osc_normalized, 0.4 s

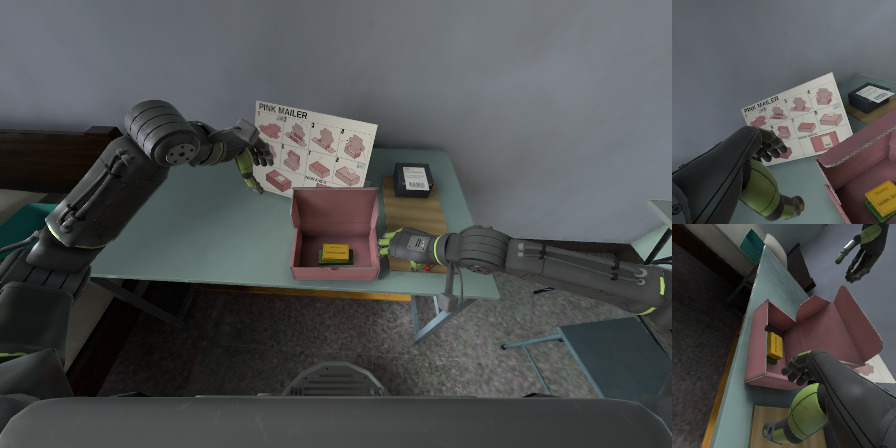R 387 -157 899, 24 -5 -97, 45 89 7, 69, tips 15 5 125, 21 91 126, 4 88 125, -13 87 121, -28 90 109. L 504 161 1079, 10 -22 -97, -99 7 -12, 64, tips 15 -7 124, 21 -86 125, 4 -87 125, -13 -87 122, -27 -88 110. Base. Head 0 53. Camera 97 0 1433, 61 0 -80, 0 -100 0

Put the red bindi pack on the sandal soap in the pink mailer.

[0.146, -0.414, -0.025, 0.096, 0.168, -0.380, -0.29, 0.000, 0.019, 0.000, 0.000, -0.027, 0.000, 0.000, -0.007, 0.000, 0.000, -0.007, 0.000, 0.000, -0.006, 0.000, -0.001, -0.002, 0.001, 0.000, 0.000, 0.000, -0.35, 0.000, 0.000, 0.000, 0.000, 0.000, 0.000, 0.000, 0.000, 0.000, 0.000, 0.000, 0.000, 0.000, 0.000, 0.000, 0.000, 0.000, 0.000, 0.000, 0.000]
